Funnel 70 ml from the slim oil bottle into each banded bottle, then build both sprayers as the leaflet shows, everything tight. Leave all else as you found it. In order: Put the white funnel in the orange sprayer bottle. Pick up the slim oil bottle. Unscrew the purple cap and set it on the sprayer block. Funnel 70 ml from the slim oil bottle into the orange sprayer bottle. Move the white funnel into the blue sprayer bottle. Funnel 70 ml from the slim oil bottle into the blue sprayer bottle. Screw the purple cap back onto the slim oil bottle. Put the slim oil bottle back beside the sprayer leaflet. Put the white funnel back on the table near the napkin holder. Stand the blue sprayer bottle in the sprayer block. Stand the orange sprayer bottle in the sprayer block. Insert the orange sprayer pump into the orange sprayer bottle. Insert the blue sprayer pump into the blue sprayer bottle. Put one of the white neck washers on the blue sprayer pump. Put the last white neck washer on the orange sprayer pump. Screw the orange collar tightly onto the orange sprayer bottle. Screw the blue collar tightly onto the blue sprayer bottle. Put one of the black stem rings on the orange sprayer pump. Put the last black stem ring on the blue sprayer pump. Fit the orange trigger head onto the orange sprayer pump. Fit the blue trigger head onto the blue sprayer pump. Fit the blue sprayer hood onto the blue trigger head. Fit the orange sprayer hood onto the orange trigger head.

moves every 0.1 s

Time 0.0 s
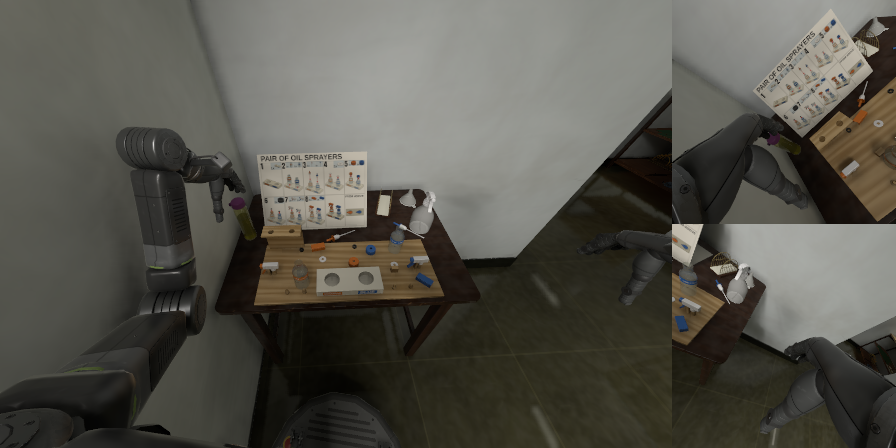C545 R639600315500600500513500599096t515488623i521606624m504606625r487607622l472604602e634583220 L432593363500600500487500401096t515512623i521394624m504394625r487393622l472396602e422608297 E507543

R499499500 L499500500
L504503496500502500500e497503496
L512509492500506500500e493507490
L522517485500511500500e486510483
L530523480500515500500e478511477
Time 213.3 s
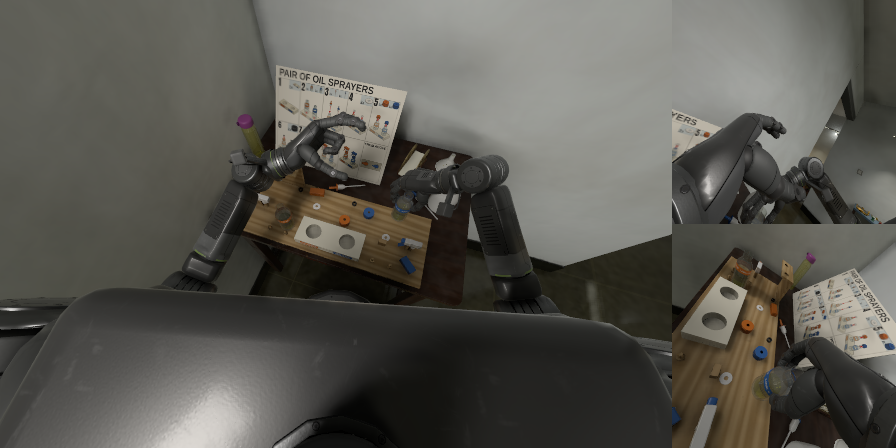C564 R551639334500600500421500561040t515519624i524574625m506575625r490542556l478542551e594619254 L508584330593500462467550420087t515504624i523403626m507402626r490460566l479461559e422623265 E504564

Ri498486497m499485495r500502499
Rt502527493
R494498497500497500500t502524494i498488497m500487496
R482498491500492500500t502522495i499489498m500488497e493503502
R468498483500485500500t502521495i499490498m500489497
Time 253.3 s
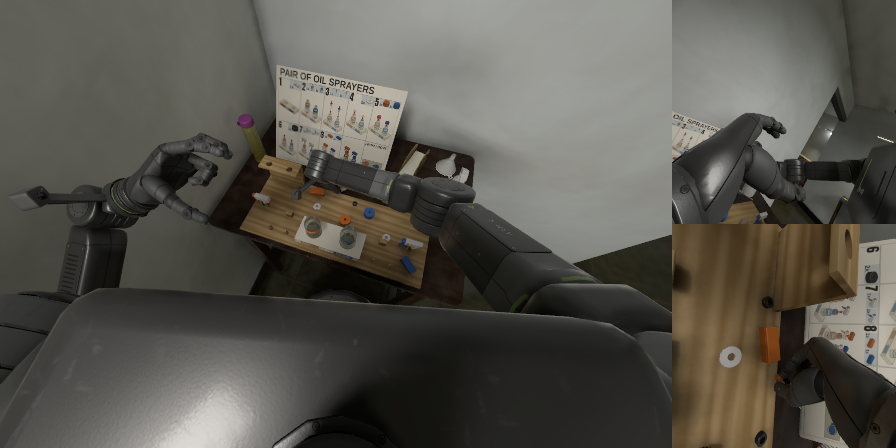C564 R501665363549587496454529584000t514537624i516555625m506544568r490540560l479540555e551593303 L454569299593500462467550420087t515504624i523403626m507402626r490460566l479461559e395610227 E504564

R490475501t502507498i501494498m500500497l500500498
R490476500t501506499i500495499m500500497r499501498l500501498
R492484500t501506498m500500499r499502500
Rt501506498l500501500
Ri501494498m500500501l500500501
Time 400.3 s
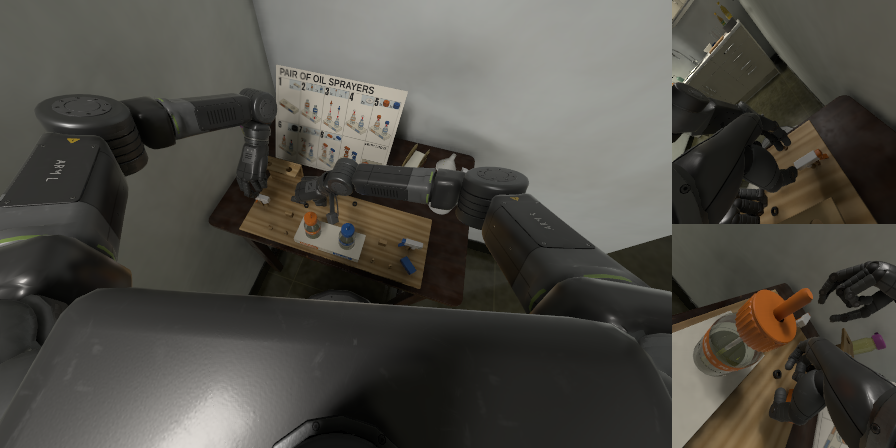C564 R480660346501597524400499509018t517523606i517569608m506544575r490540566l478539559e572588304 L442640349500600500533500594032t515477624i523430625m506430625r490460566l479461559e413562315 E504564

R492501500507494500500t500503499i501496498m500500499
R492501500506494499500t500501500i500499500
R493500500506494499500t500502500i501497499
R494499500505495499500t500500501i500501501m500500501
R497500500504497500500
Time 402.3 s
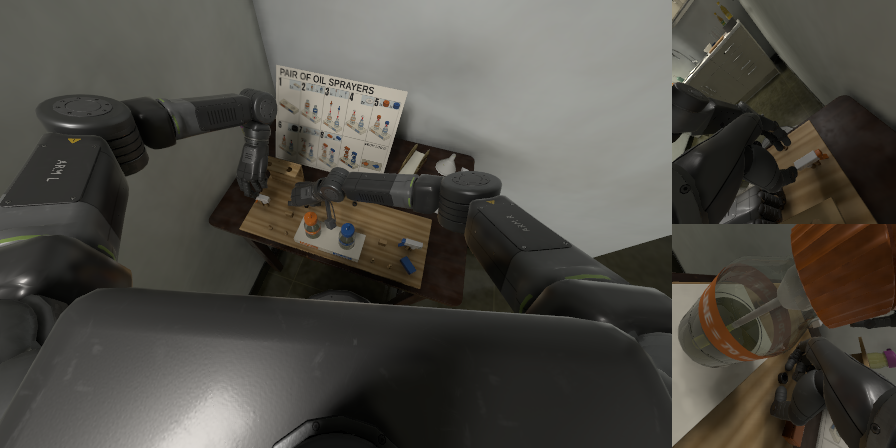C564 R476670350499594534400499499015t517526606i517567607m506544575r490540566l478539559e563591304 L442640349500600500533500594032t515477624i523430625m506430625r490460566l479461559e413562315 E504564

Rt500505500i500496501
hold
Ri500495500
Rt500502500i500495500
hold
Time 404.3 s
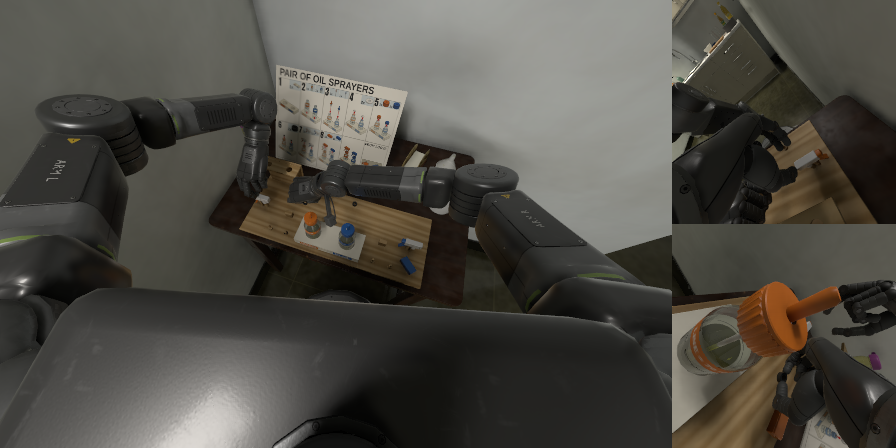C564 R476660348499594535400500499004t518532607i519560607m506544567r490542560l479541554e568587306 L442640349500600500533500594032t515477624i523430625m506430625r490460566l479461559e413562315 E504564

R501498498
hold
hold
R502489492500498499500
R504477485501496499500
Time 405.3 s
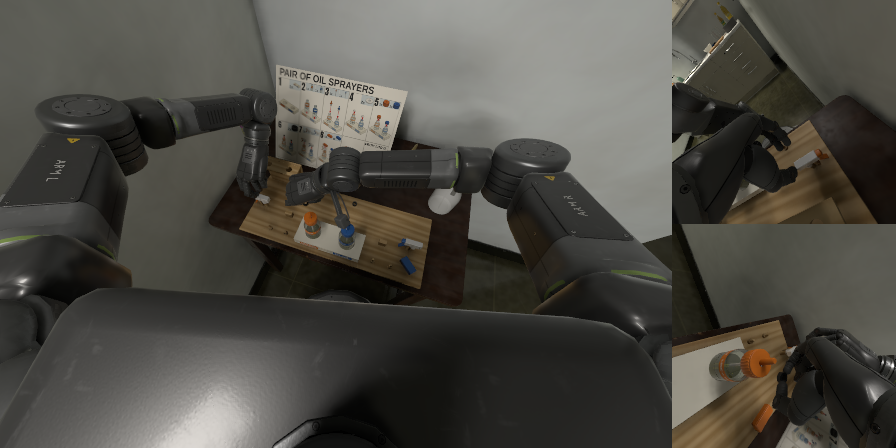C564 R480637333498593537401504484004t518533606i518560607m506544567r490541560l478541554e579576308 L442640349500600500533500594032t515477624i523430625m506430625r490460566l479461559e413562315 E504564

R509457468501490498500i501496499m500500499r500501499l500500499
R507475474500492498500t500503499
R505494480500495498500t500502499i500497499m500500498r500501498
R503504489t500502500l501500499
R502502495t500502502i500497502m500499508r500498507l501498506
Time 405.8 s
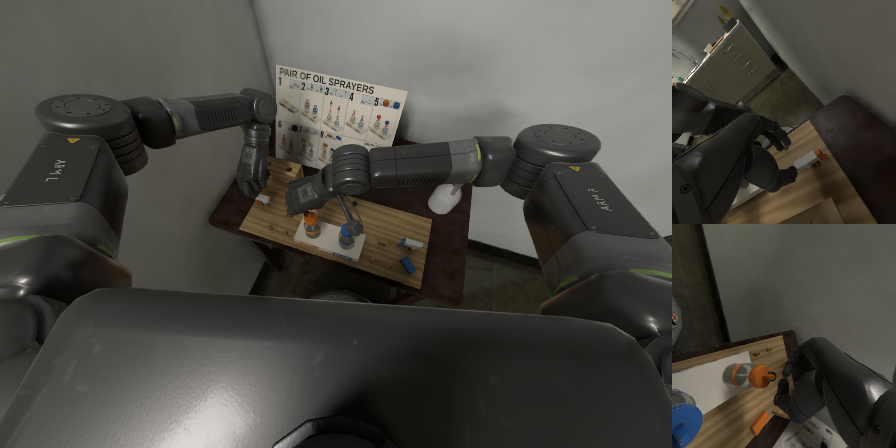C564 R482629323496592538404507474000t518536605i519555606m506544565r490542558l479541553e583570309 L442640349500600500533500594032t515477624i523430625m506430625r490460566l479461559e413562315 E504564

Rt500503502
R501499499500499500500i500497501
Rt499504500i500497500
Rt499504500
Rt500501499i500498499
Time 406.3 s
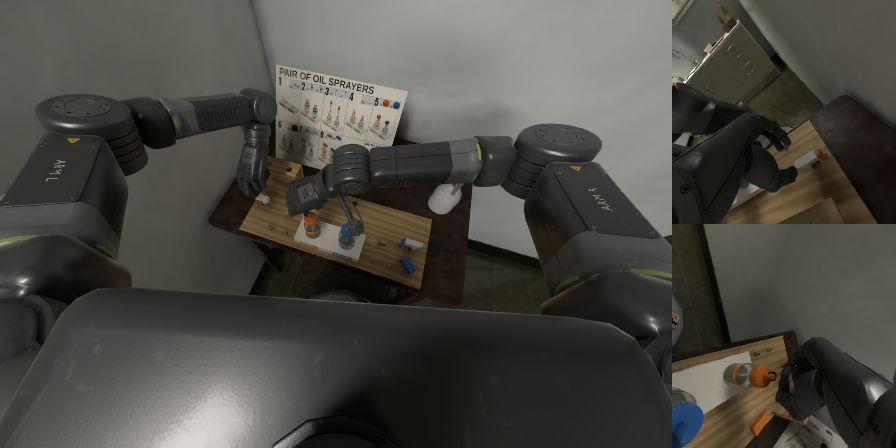C564 R482629323496592538404507473000t517540607i519553609m506543574r490540566l479539559e583570309 L442640349500600500533500594032t515477624i523430625m506430625r490460566l479461559e413562315 E504564

R501500499498498499500i500499499
R500501500494494498500t500494499i499505499
R499502501490490497500t500489501i499513499
R498503502486488496500t500487502i498515500
R499504502485486496500
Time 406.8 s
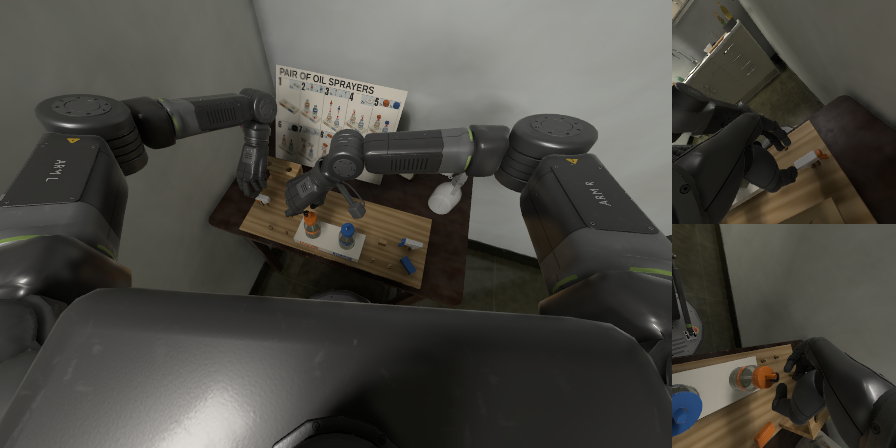C564 R482631324497597523409507460011t517528608i518566608m506543574r490540566l479539559e580567311 L442640349500600500533500594032t515477624i523430625m506430625r490460566l479461559e413562315 E504564

R498504501484485496500t500495500
R498504500484486496500t500498499
R498503500486487496500
R498502500489490497500t500500499
hold
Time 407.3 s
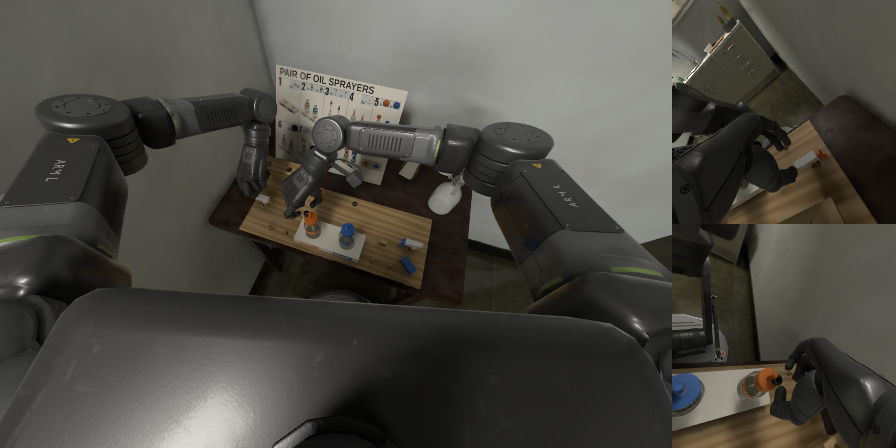C564 R481633323500600500419500441015t517526607i517568608m506543574r490540566l479539559e570571312 L442640349500600500533500594032t515477624i523430625m506430625r490460566l479461559e413562315 E504564

hold
hold
hold
hold
R501505499
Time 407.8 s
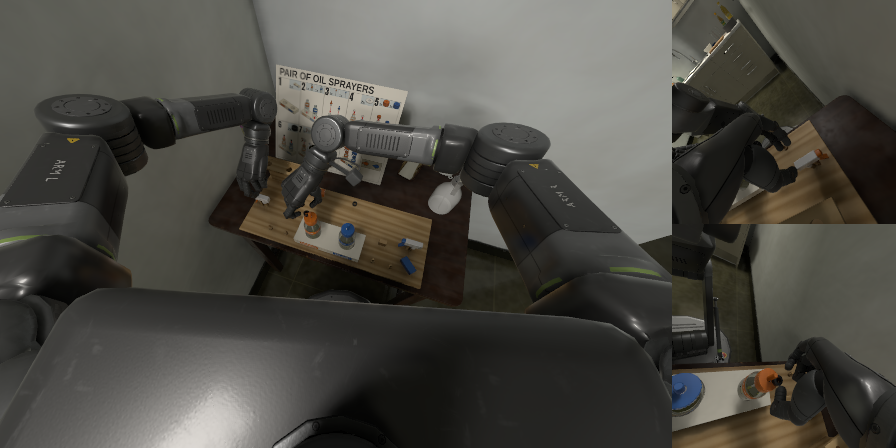C564 R481633323500600500420500441015t517526606i517568608m506543574r490540566l479539559e569572312 L442640349500600500533500594032t515477624i523430625m506430625r490460566l479461559e413562315 E504564

R501511498
R501514498
R501511498
R501506499
hold
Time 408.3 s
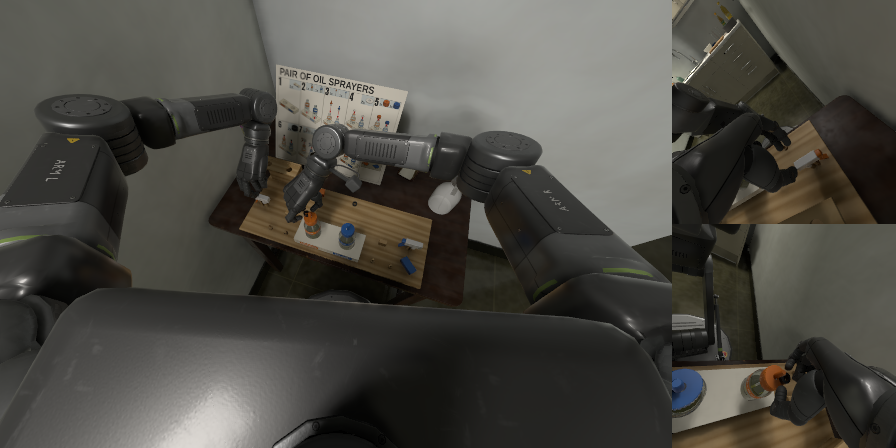C564 R481638323500600500419500441015t517526606i517568608m506543574r490540566l479539559e568575311 L442640349500600500533500594032t515477624i523430625m506430625r490460566l479461559e413562315 E504564

hold
Rt500502501i500497500
Rt500504501i501495500
Ri501495500
Rt500503501i501495500
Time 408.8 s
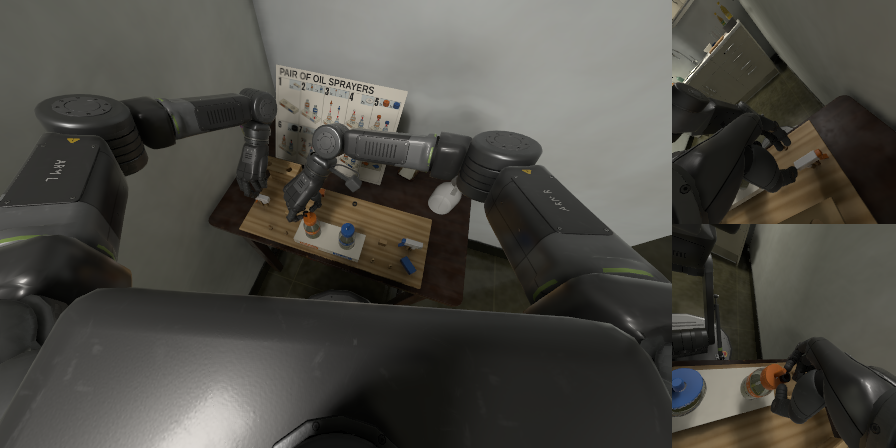C564 R481638323500600500420500441009t517529606i518564608m506543574r490540566l479539559e568575311 L442640349500600500533500594032t515477624i523430625m506430625r490460566l479461559e413562315 E504564

Rt500502500i500500499
Rt500502500
Rt500503500
hold
Rt501503501
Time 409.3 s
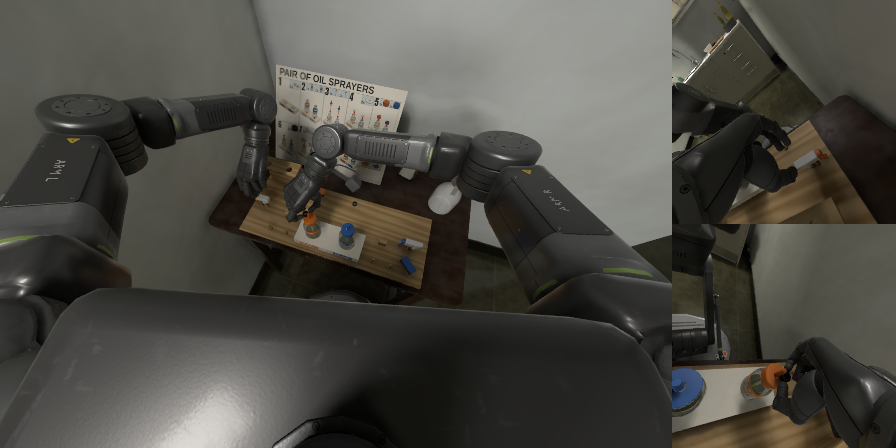C564 R481638323500600500420500441007t517532606i518565608m506543574r490540566l479539559e568575311 L442640349500600500533500594032t515477624i523430625m506430625r490460566l479461559e413562315 E504564

hold
hold
hold
Rt500502500
hold
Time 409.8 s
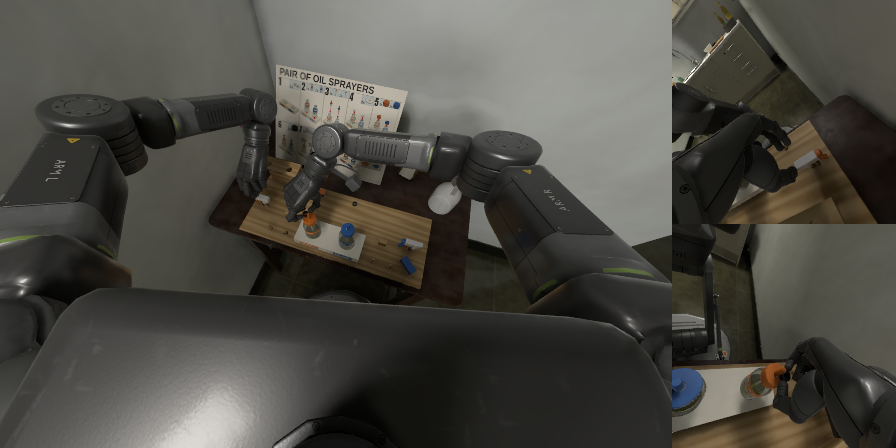C564 R481638323500600500420500441006t517534606i518566608m506543574r490540566l479539559e568574311 L442640349500600500533500594032t515477624i523430625m506430625r490460566l479461559e413562315 E504564

Rt500501500
Rt500499500i500498499
Rt501501499i501496498m500500497r500500497l500501498
Rl501500497
R501499498m500500497r500500497l501500497
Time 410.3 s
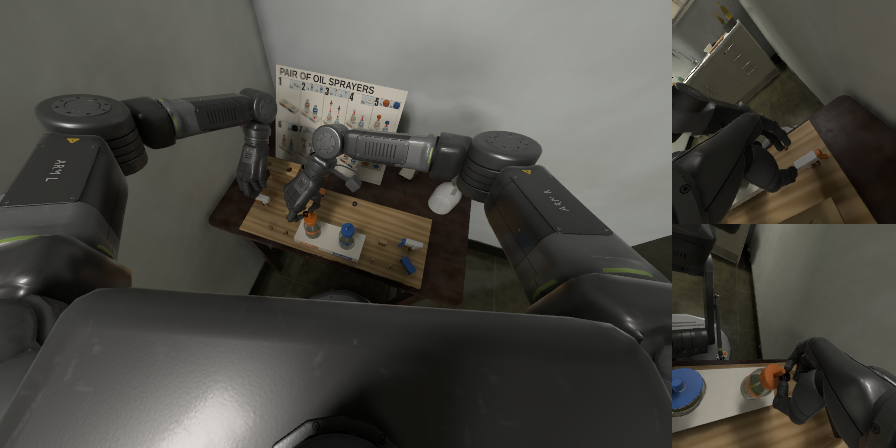C564 R481638323500600500420500441005t518534605i518563607m506543571r490540563l479539557e568575311 L442640349500600500533500594032t515477624i523430625m506430625r490460566l479461559e413562315 E504564

R500496499m500500497r500500497l501500497
R500491499t500502500i500498500m500500497r500500497
R500486500500500501500t500501500i500499500m500500497l500501498
R501484499m500501498r499501499
R501483499i500499500e500489504
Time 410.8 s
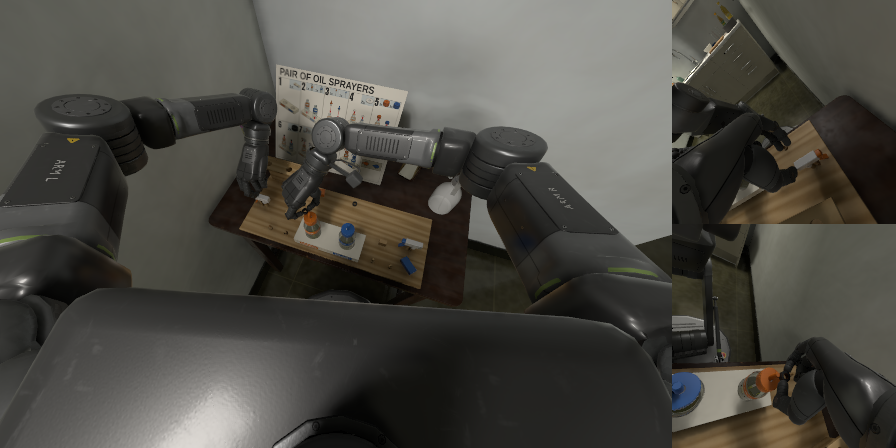C564 R481633323500600500420500441004t518534605i518563607m506544567r490541560l479540554e569573311 L442640349500600500533500594032t515477624i523430625m506430625r490460566l479461559e413562315 E504564

R500484500
R500489500m500500501l500500501
hold
hold
hold
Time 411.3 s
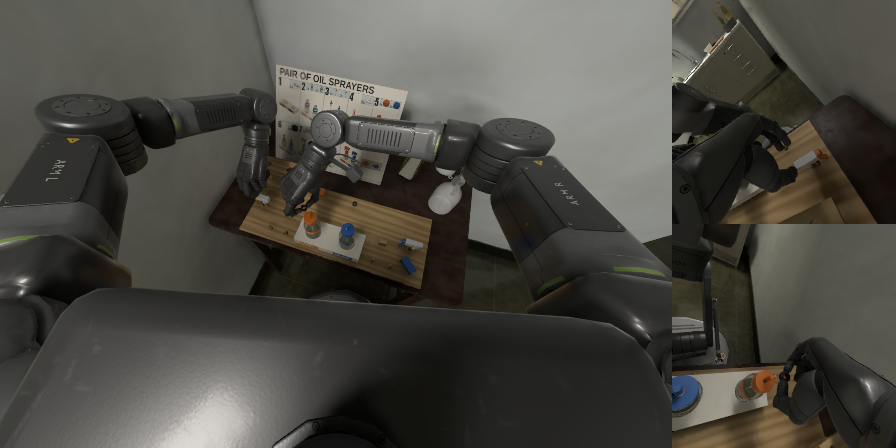C564 R480630323500600500420500441004t518534605i518563607m506544568r490541560l479540555e569570312 L442640349500600500533500594032t515477624i523430625m506430625r490460566l479461559e413562315 E504564

R503500498
R504501497
R505501496
R505501496
R505501496
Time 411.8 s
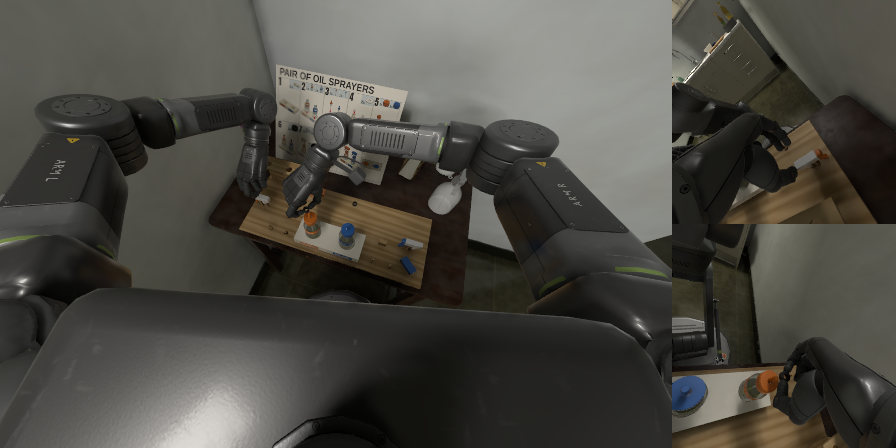C564 R482631322500600500420500441004t518534605i518563607m506544568r490541560l479540555e570570312 L442640349500600500533500594032t515477624i523430625m506430625r490460566l479461559e413562315 E504564

R505501496
R504502497
R504504498
R503507498
R502509498
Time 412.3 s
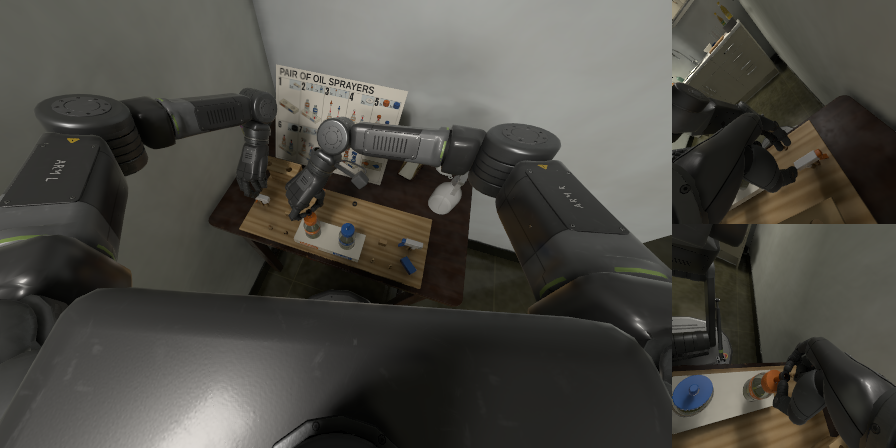C564 R483633321500600500420500441004t518534605i518563607m506544568r490541560l479540555e572571311 L442640349500600500533500594032t515477624i523430625m506430625r490460566l479461559e413562315 E504564

R501512499
R500513499
R500509499
hold
hold
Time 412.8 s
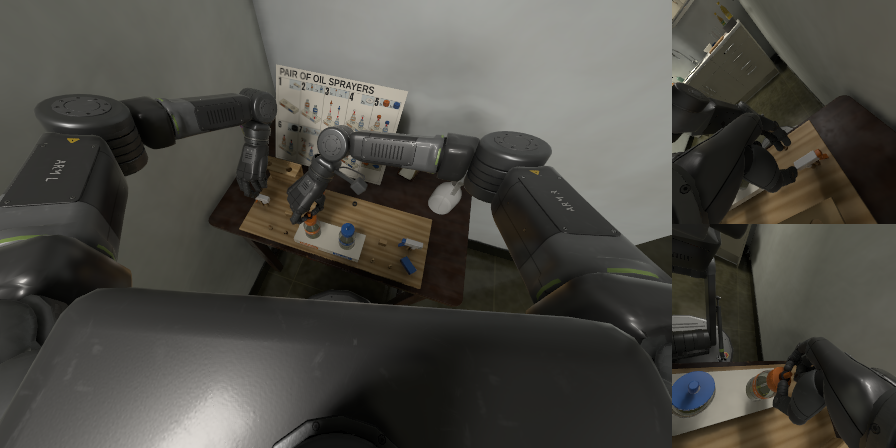C564 R483638321500600500420500441004t518534605i518563607m506544568r490541560l479540555e571574311 L442640349500600500533500594032t515477624i523430625m506430625r490460566l479461559e413562315 E504564

Rt500499500i500501500
Rt500498500i500502500
Rt500497501i500503500
Rt500497500i500503500
Rt500496500m500500503r500500502l500500502
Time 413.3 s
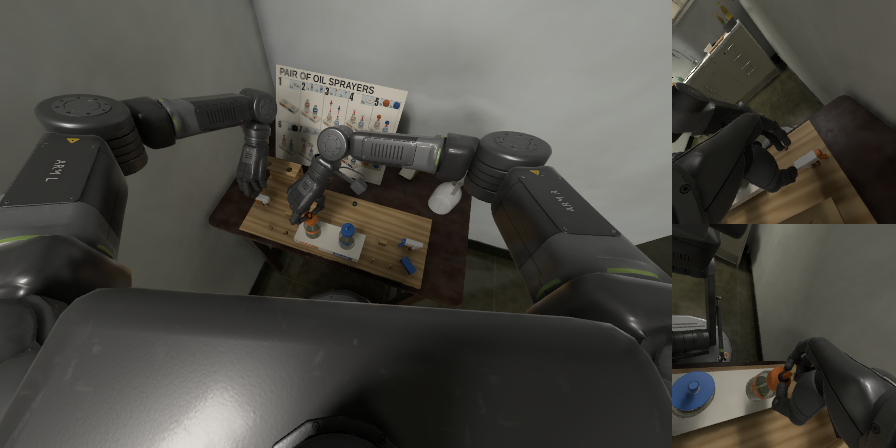C564 R483638321500600500420500441009t518531606i518566607m506544568r490541560l479540555e571574311 L442640349500600500533500594032t515477624i523430625m506430625r490460566l479461559e413562315 E504564

Rt500496500m500500504r500500503l500499503
R501498499i499500501m500500505r500501503
R501490499r500500502l501499502
R501482499m500500502r500500502l501500502
R501477499r500499503
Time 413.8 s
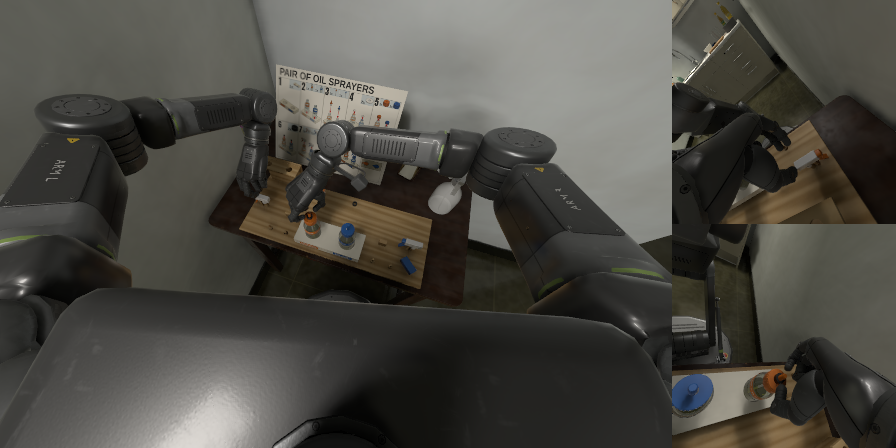C564 R483634321500600500420500441013t518527606i517567608m506544573r490541564l479539559e572573311 L442640349500600500533500594032t515477624i523430625m506430625r490460566l479461559e413562315 E504564

R502478499m500500501r500500502e502486504
R501484499r500499501
hold
hold
hold
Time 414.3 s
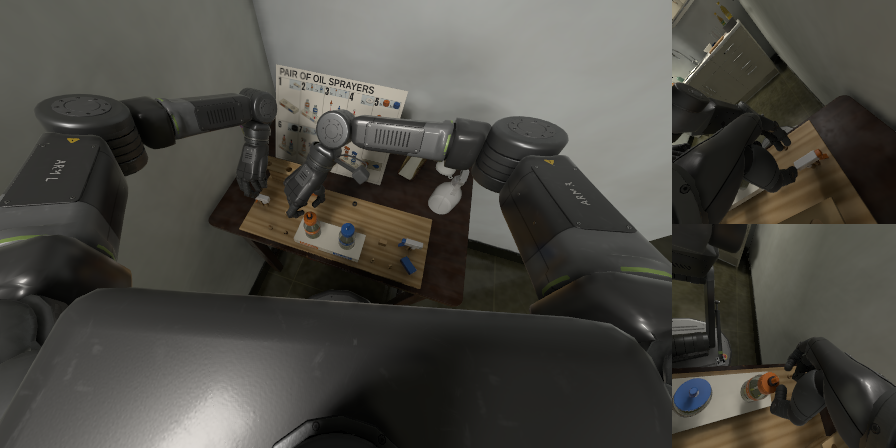C564 R483629321500600500420500441013t518527606i517567608m506544574r490540566l479539559e572569312 L442640349500600500533500594032t515477624i523430625m506430625r490460566l479461559e413562315 E504564

R510500507500502500500t499498501i500501500
R521502516500504500500
R532509525500507500500
R537517528500508500500
R538525530500509500500
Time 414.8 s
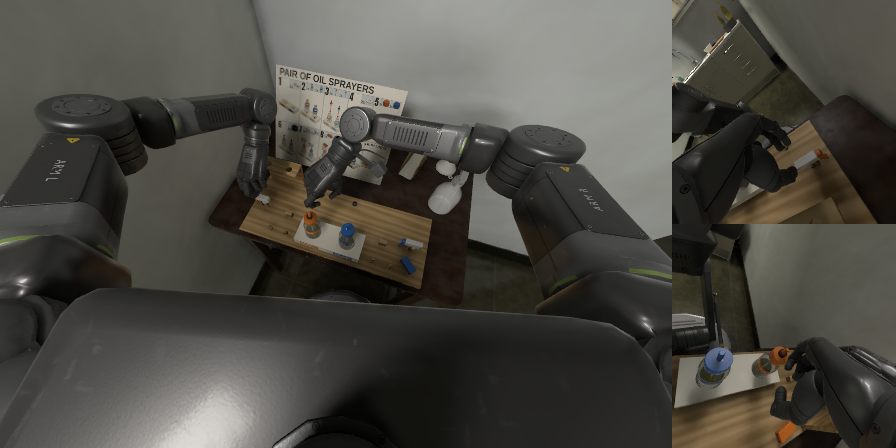C564 R495633332500600500414500448015t517526607i517568608m506544574r490540566l479539559e579571310 L442640349500600500533500594032t515477624i523430625m506430625r490460566l479461559e413562315 E504564

R537529530500508500500
R535532529500508500500e509512493
R535534528501508500500
R531537525501507500500
R528540522501506499500
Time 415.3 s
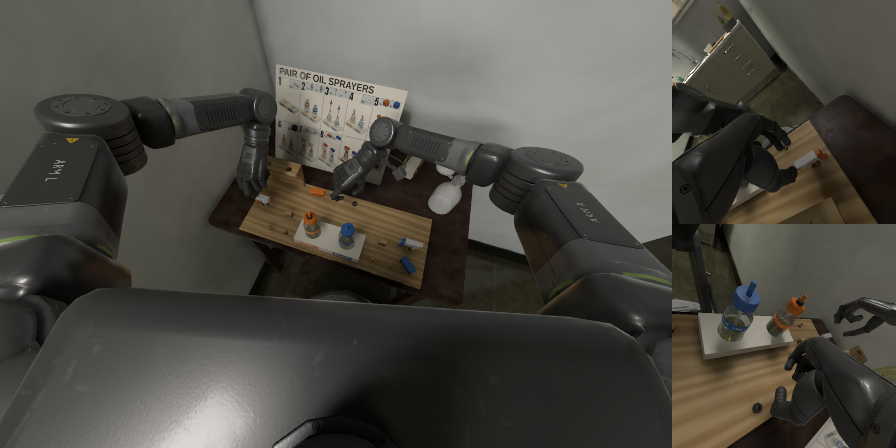C564 R512651345499600500408499460015t517526607i517568608m506544574r490540566l479539559e584578306 L442640349500600500533500594032t515477624i523430625m506430625r490460566l479461559e412562315 E504564

R522536518500505499500
R517529513501504500500
R510516507
R504506502
hold
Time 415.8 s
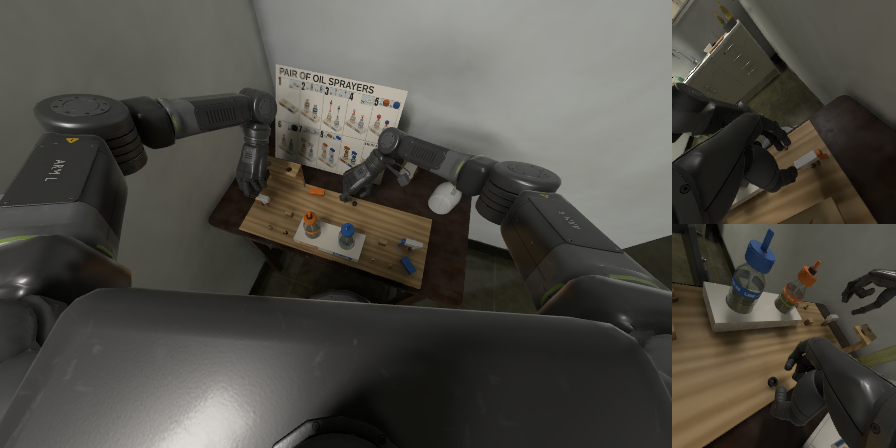C564 R517661350500600500407500464015t517526607i517568608m506544574r490540566l479539559e580584304 L442640349500600500533500594032t515477624i523430625m506430625r490460566l479461559e412562315 E504564

hold
hold
hold
R501508499
R501517498499500499500
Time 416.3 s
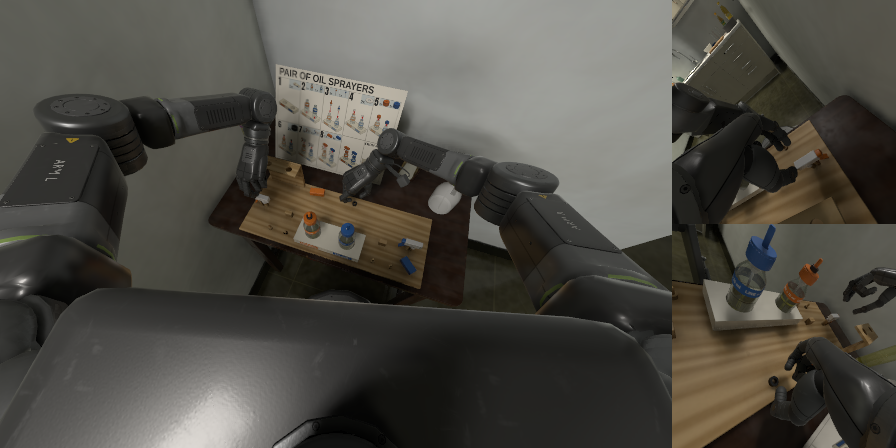C564 R518663350500600500407500464015t517526607i517568608m506544574r490540566l479539559e580585304 L442640349500600500533500594032t515477624i523430625m506430625r490460566l479461559e412562315 E504564

R500520498
R500515499500500500500
R500511499
R501509498e494502500
hold
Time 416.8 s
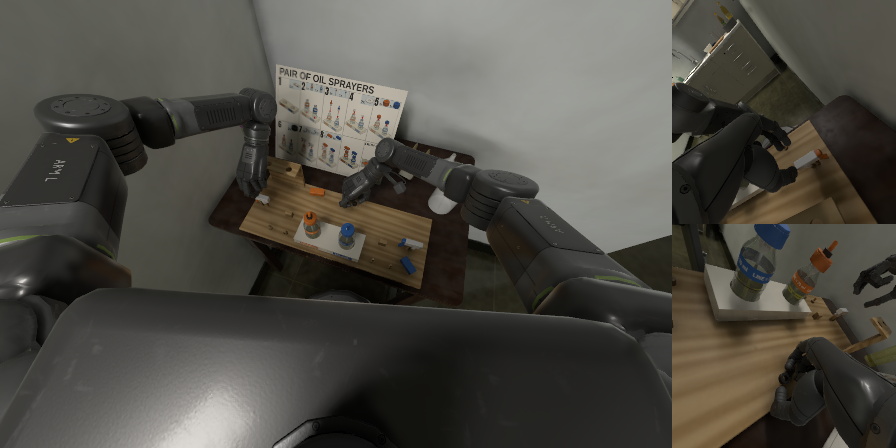C564 R517670350500600499407500464015t517526607i517567608m506544574r490540566l479539559e575589303 L442640349500600500533500594032t515477624i523430625m506430625r490460566l479461559e413562315 E504564

R501501499
Ri500501500
hold
Rt501505499i501495500
Ri500496501
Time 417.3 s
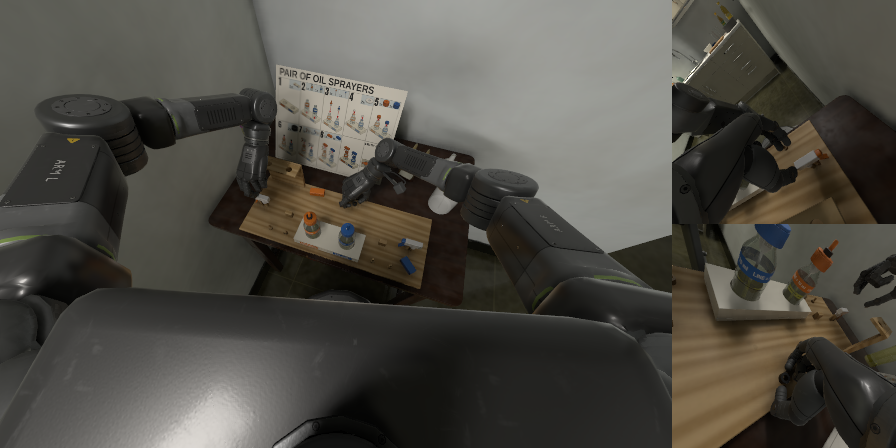C564 R517670350500600500407500464012t517528606i518566607m506544574r490540566l479539559e575588304 L442640349500600500533500594032t515477624i523430625m506430625r490460566l479461559e413562315 E504564

Ri500496501
Rt500502500i500496500
Ri500496501
Rt500502500i501495500
Rt500503500
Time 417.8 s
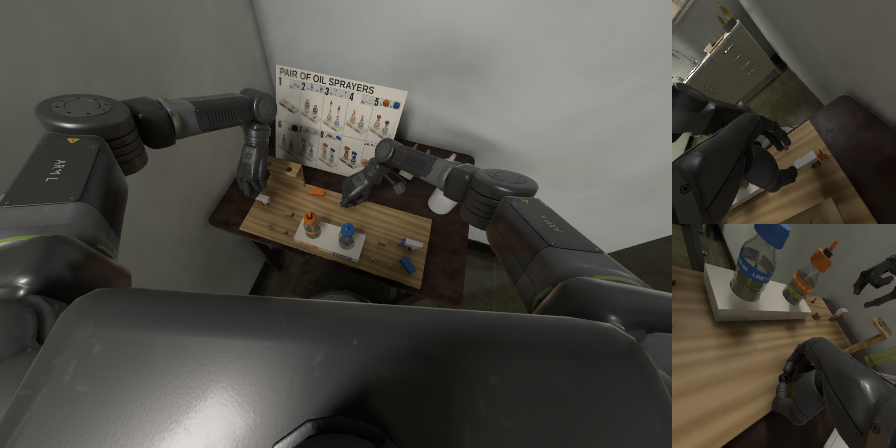C564 R517670350500600500407500464006t517531606i518561608m506544574r490540566l479539559e575588304 L442640349500600500533500594032t515477624i523430625m506430625r490460566l479461559e413562315 E504564

Rt500499500i500499500
Rt500502499i500498499m500500498r500501498l500500499
Rm500500497r500500497l500500497
Rt501504499i501497499m500500497l501500497
Ri501496499m500500497r500500497
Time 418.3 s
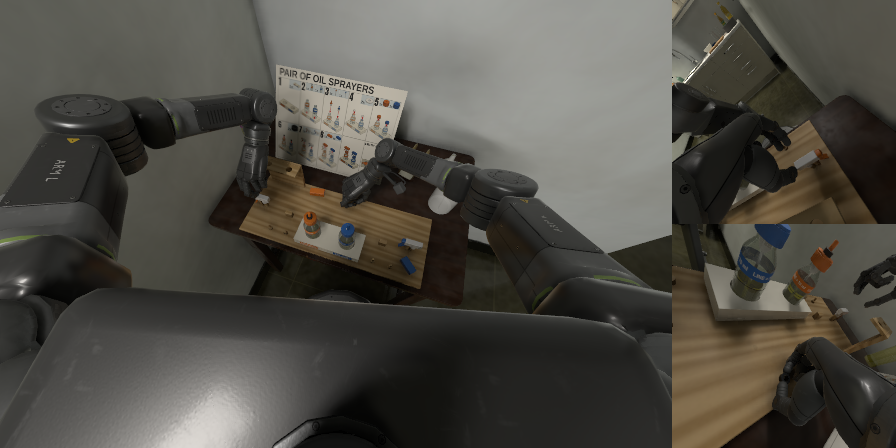C564 R517670350500600500407500464005t518532606i519560607m506544571r490540563l479539557e575588304 L442640349500600500533500594032t515477624i523430625m506430625r490460566l479461559e413562315 E504564

R501499499m500500497r500500497l501501498
R501496499t500503499i500496499m500500497l500500498
R501490499m500500497r500500497l500500498
R501483499t500502499i500497499m500500497r500501498l500501498
R501478499i500498499l500501499
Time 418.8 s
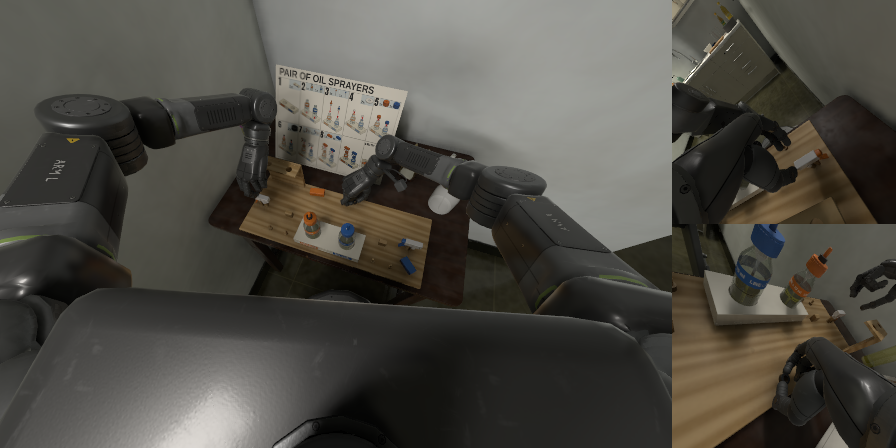C564 R517666350500600500407500464004t518532606i518560608m506544566r490540559l479540554e577587304 L442640349500600500533500594032t515477624i523430625m506430625r490460566l479461559e413562315 E504564

R501476499m500500501l500501500
R500479499t500501499r500501501l500500501
hold
hold
hold
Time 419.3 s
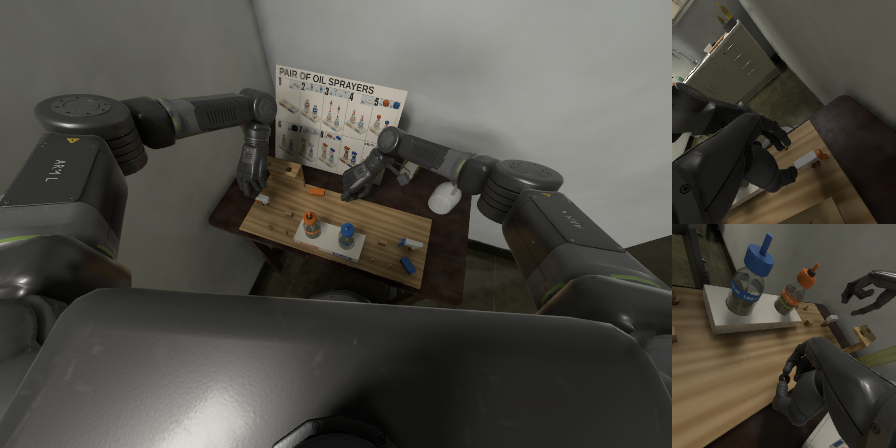C564 R517660350500600500407500464004t518533606i518560608m506544568r490541560l478540554e581584304 L442640349500600500533500594032t515477624i523430625m506430625r490460566l479461559e413562315 E504564

hold
hold
R499490491500504500500
R497481482500508500500
R496474474500511501500e536484492
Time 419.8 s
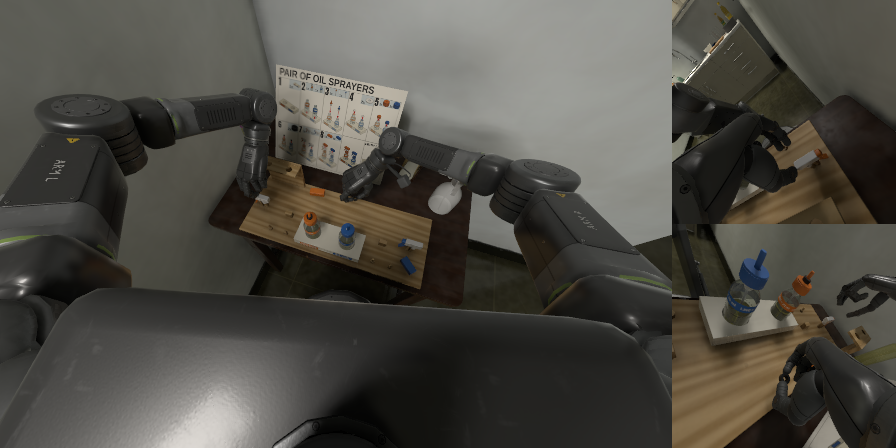C564 R516655346500600500404500470004t518533606i518560608m506544568r490541560l478540554e586582303 L442640349500600500533500594032t515477624i523430625m506430625r490460566l479461559e413562315 E504564

R495472470500512501500
R494470469500513501500
R493470469500513501500
R493470468500513502500i501496498
R494470469500513502500t500502499
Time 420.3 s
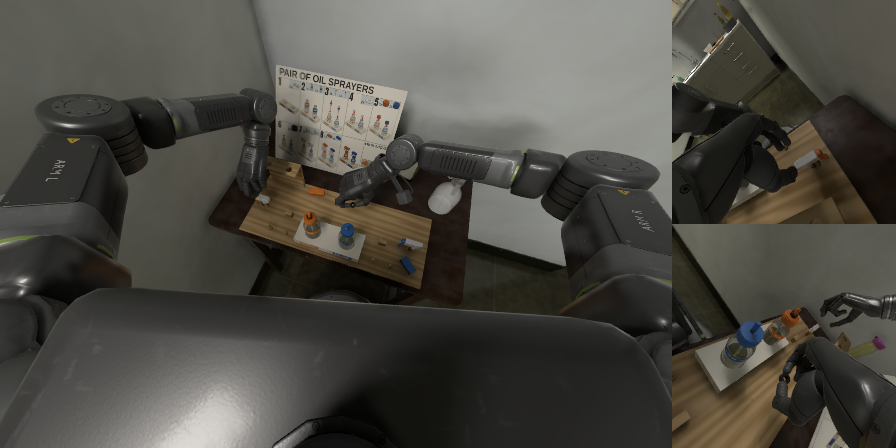C564 R513641331498600501400499492004t518533606i518560608m506544568r490541560l478540554e601573299 L442640349500600500533500594032t515477624i523430625m506430625r490460566l479461559e413562315 E504564

R494470469500513501500i501495498m500500499r500500499l500500499
R494470469500513501500t500503499m500500498r500501498e515479495
R493473467499513501500l500501498
R493477467499514502500m500501498
R494489471500512501500r500500499
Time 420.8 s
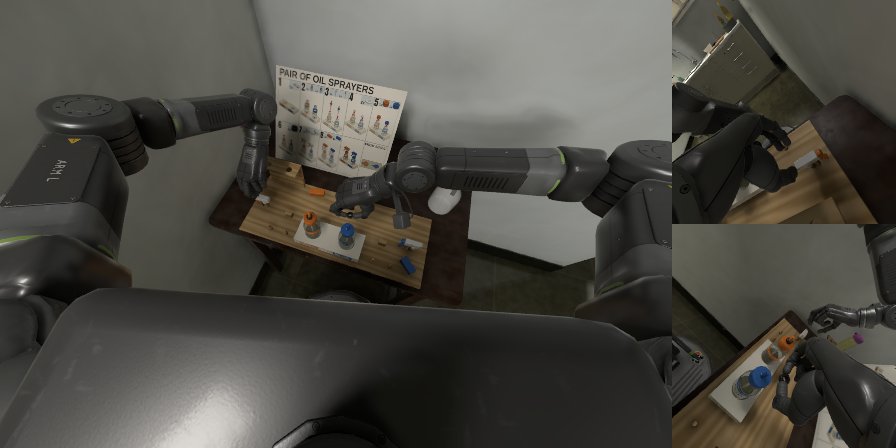C564 R510629316497600501401496514005t518533606i518560608m506544565r490542558l478541552e609565296 L442640349500600500533500594032t515477624i523430625m506430625r490460566l479461559e413562315 E504564

R495499479500509501500
R497504488
hold
Rt499501499i500497498m500499501r500500501l501500501
Rm500499502l501499501
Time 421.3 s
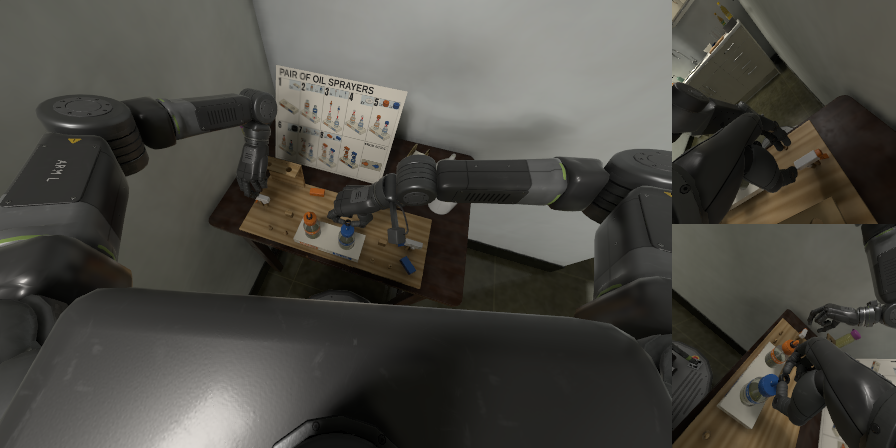C564 R509630312496600502402496520005t518533606i518560608m506544565r490542558l479541553e610567294 L442640349500600500533500594032t515477624i523430625m506430625r490460566l479461559e413562315 E504564

Rr500499502l501499502
Rm500500502
R500499499500501500500
R500500499
hold
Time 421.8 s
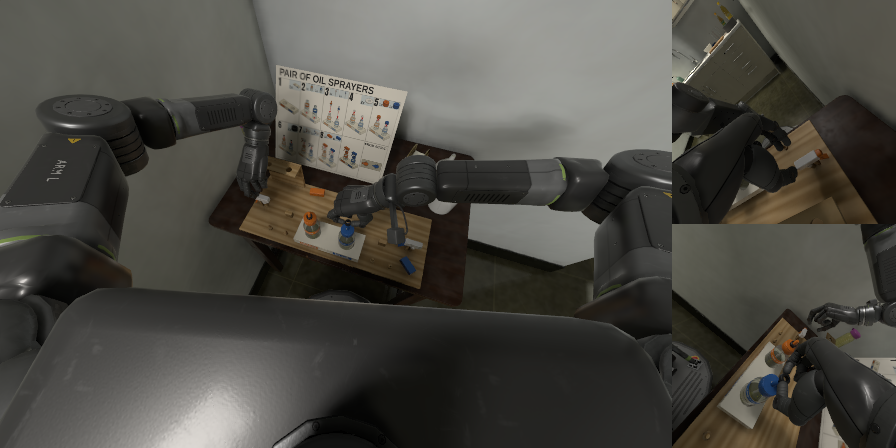C564 R509630312496600501402496520004t517533606i518560608m506544568r490541560l479540554e610568294 L442640349500600500533500594032t515477624i523430625m506430625r490460566l479461559e413562315 E504564

hold
hold
R501501499
R501503499
R501505499
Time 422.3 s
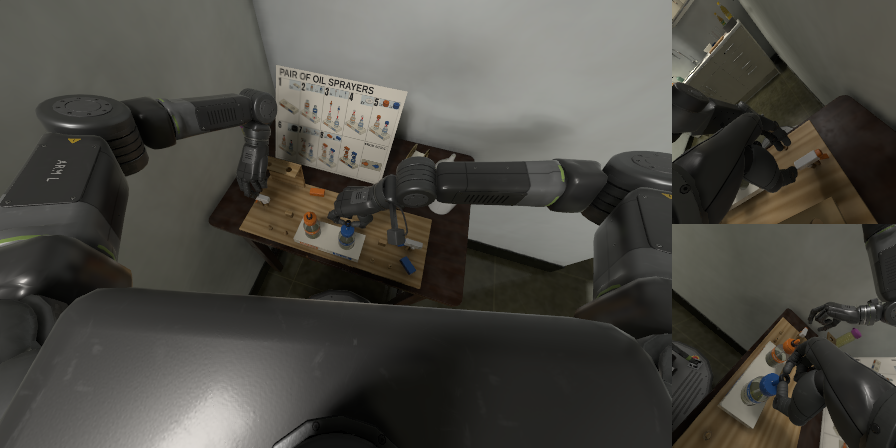C564 R509631312496600501402496520004t517533606i518560608m506544568r490541560l479540554e610568294 L442640349500600500533500594032t515477624i523430625m506430625r490460566l479461559e413562315 E504564

R501506499
R500508499
R500510499
R500512499
R500512499
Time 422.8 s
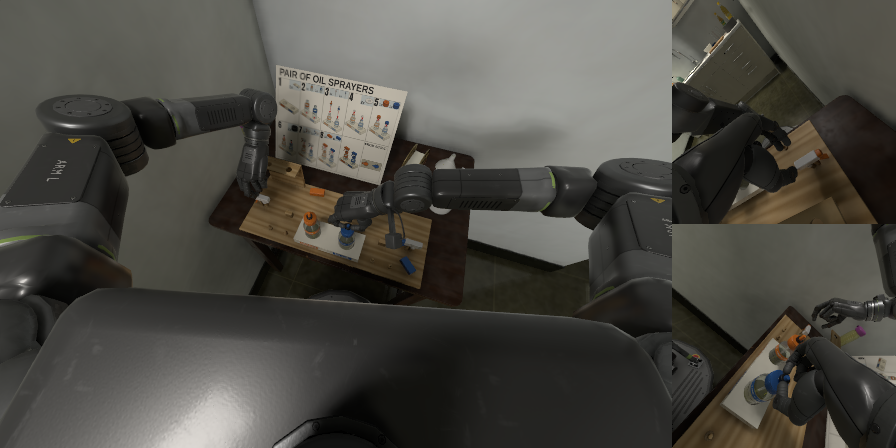C564 R509636312496600501402496520004t517533606i518560608m506544568r490541560l479540554e609571294 L442640349500600500533500594032t515477624i523430625m506430625r490460566l479461559e413562315 E504564

R500508499
Rt500501500i500497499
Ri500499500
Rt500499500i500501500
R501500499t500498500
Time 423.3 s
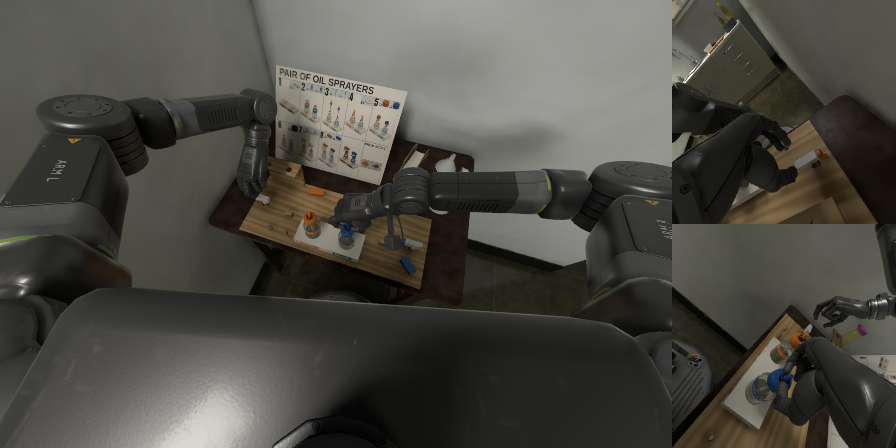C564 R509638312496600501402496520006t517532606i518561608m506544568r490541560l479540554e609572293 L442640349500600500533500594032t515477624i523430625m506430625r490460566l479461559e413562315 E504564

Rt500497500i500502500
Rt500497500i500503500
Rt500495501i499506500m500500501r500500501l500500501
Rt500495501i499506500m500500504r500500502l500499502
Rt500496501i499505500m500500505l500498503
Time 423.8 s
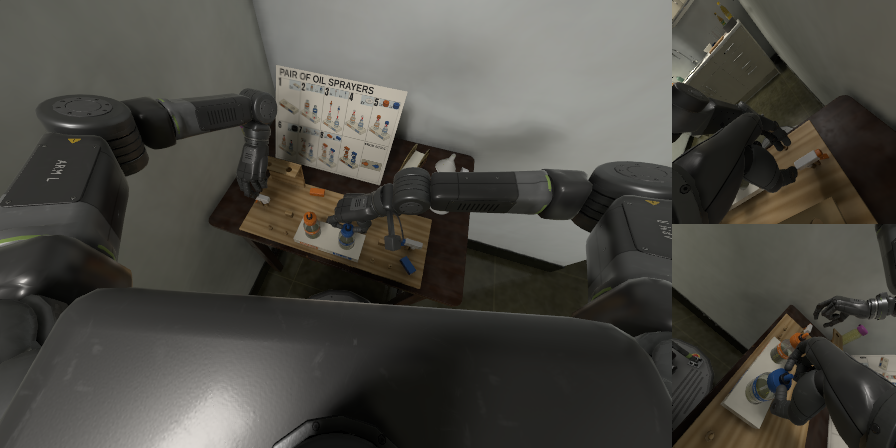C564 R509638312496600501402496520014t517527606i517567608m506544570r490541561l479540556e609572293 L442640349500600500533500594032t515477624i523430625m506430625r490460566l479461559e413562315 E504564

Rt500497501m500500504r500500502
R500498499i500499500m500500503r500500502l500500502
R500491499
R500482499r499500502l500500502
R500476499t500502500l500500502e502484504
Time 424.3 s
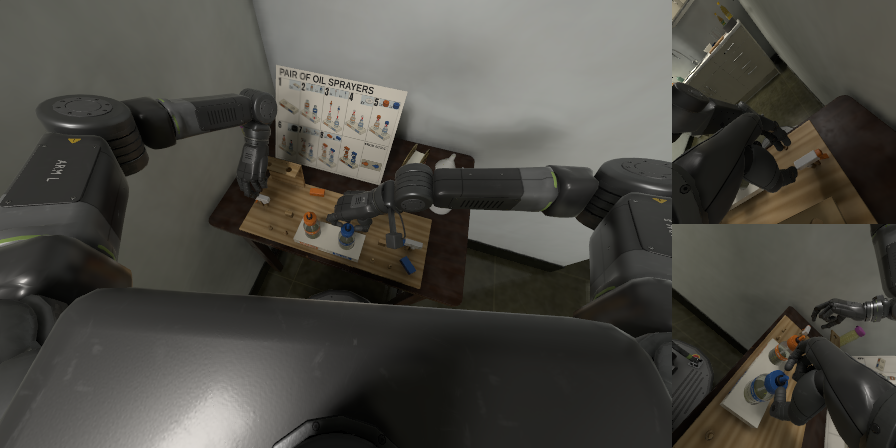C564 R509634312496600501402496520016t517525607i517567608m506544574r490541564l478539559e609571293 L442640349500600500533500594032t515477624i523430625m506430625r490460566l479461559e413562315 E504564

R500476499r500500502
R500484499r500499501
Rr500499501
hold
hold
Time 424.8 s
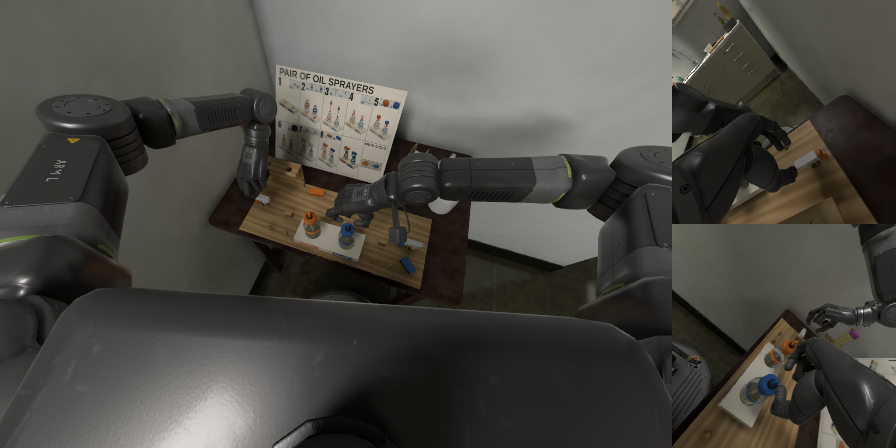C564 R509629312496600501402496520014t517527607i517567608m506544574r490540566l478539560e610566294 L442640349500600500533500594032t515477624i523430625m506430625r490460566l479461559e413562315 E504564

Rt500500501i500501502m500500501
Rt501494508i499509511m499501510
Rt500480516i500523517m498511533
Rt499469515i504532513m499541547
Rt498469508i506525505m501554539
